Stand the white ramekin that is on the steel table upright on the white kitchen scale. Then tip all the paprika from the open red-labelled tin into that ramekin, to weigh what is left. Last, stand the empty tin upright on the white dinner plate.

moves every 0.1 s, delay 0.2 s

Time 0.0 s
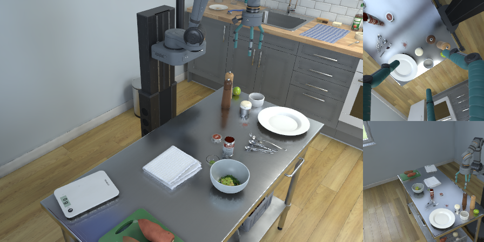C535 R588664644501600496417503556128e530580660

hold
R500501500501502501500
R500502500502505501500
R501504500503509500500
R502506499504513499500
R502508499504516498500
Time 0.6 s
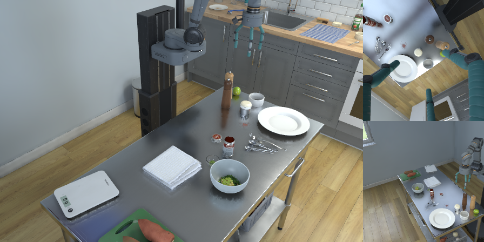C535 R588665645500600498420501561128e531580660

R503509500504518498500
R503508500504518498500
R503508500504518499500
R502508500504518499500
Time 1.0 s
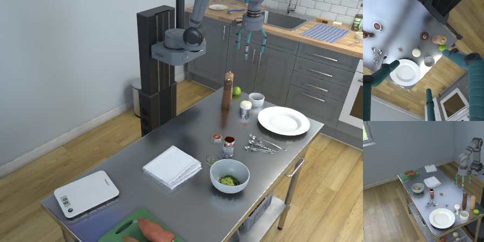C535 R589668644502600504438498578128e532581658

R503508500505518499500
R503508500505518499500
R502509499505518499500
R502509500505518499500
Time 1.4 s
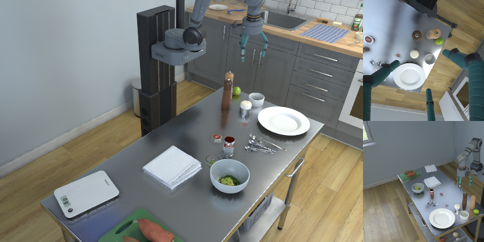C535 R590672644505599510462493592128e533581657

R502508500505518500500
R503508500505518500500
R503508499506518500500
R503508500506517501500
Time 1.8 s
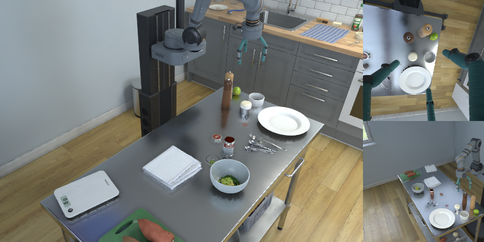C535 R591676644509598516488485598128e534581655

R502508500506517501500
R503508500506518501500
R503508499506518502500
R502508500506517502500
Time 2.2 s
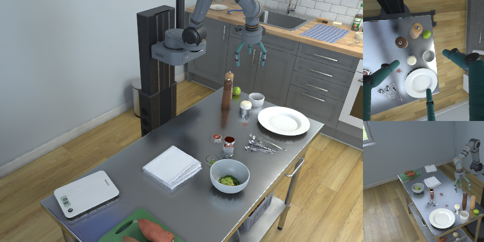C535 R592679644513597522515476596128e536582653

R502508500506517502500
R503508500507517502500
R503508500507517502500
R502508499507517503500
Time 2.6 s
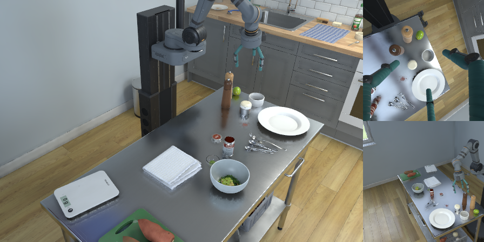C535 R593683644516595527540469586128e538583651

R502508499507517503500
R503508500507517503500
R503508500507517504500
R503508500507516504500
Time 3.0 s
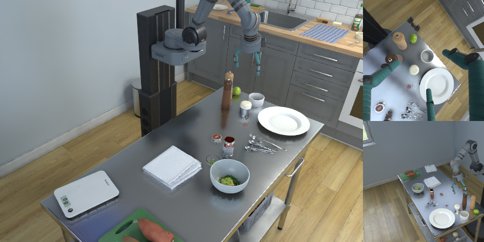C535 R595687644519592533562462568128e540584647

R503508500507516504500
R502508500508517504500
R502508500508516504500
R502508499508516505500
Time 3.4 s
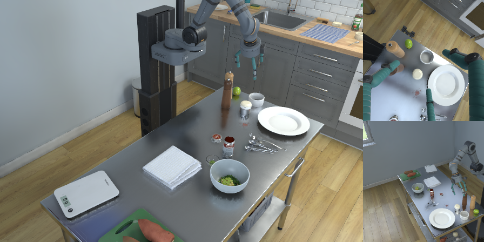C535 R596691644523589539581461543128e543586643

R503508499508516505500
R503508500509516505500
R503508500509515506500
R503508499508515506500
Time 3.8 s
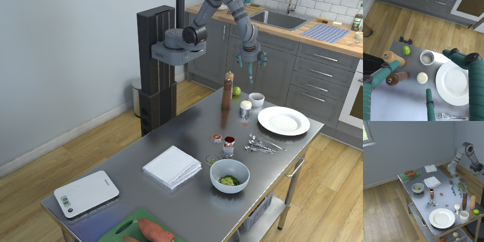C535 R597694644526586544592464516128e546589638

R503508499508515506500
R502508500509515506500
R502508500509515506500
R502508500509515507500
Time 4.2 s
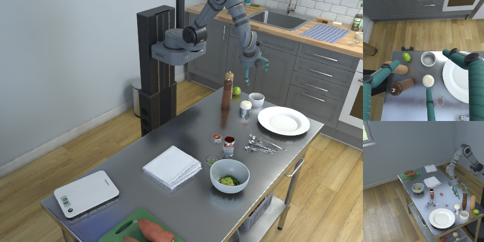C535 R598698643529582549596472490128e549593633

R503508500509515507500
R503508499509515507500
R502508499510514507500
R502508499510514507500
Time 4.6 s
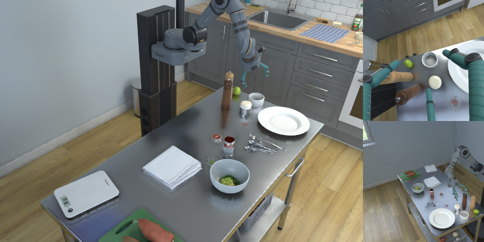C535 R599701643531579553594484469128e551595630

R503508499510514508500
R503507500510513508500
R503508500510513508500
R503508500510514508500
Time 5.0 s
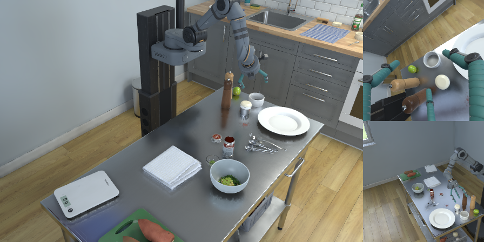C535 R600704643534574558586501448128e553600625

R502508500510513509500
R502508500510512509500
R503509500510512509500
R506518504509511508500
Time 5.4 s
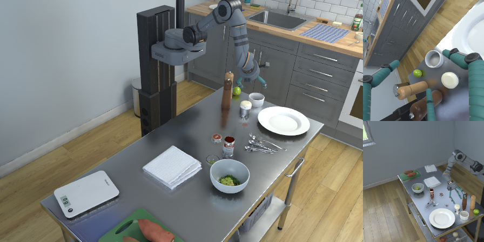C535 R602708643537568563571524433128e555607619

R509529511507509506500
R510532514504505504500
R507525511
R503514506
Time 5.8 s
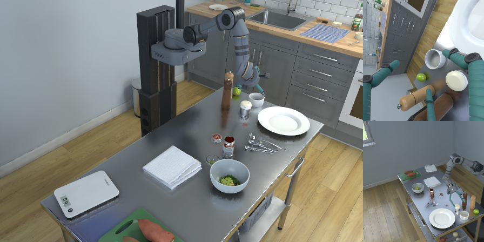C535 R604717646538565566559538428128e559614616

R501505502
hold
R500500500500501500500
hold
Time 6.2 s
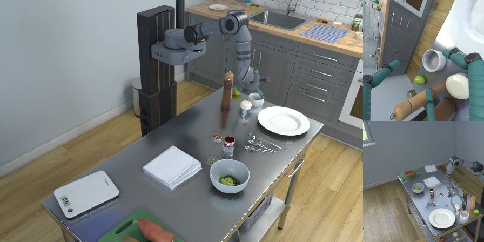C535 R606723648538565566558538428128e563619615

hold
R502503503
R505507507
R510514512
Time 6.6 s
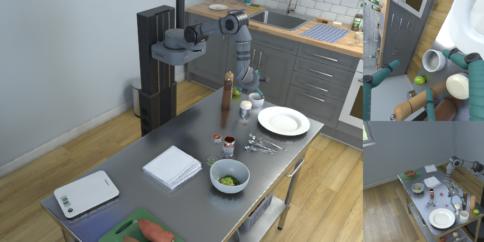C535 R606723648539565565558538428128e563619615

R514520517
R513521518
R510518515499500500500
R508514512
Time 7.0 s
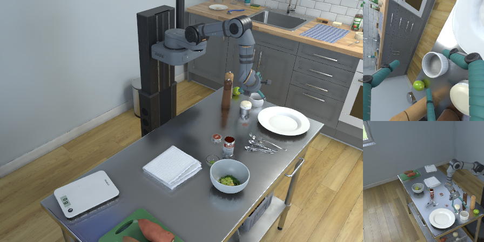C535 R611730655538565566558538428128e569624617

R507513510
R507512509
R506512510
R506511510
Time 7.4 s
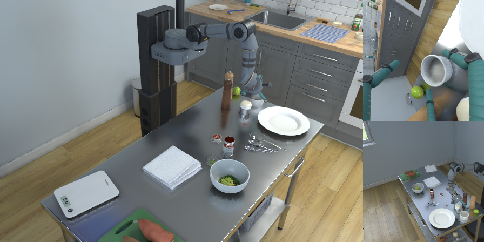C535 R614736660538565565558538428128e574630620

R505510509
R503507505
R501503502
hold
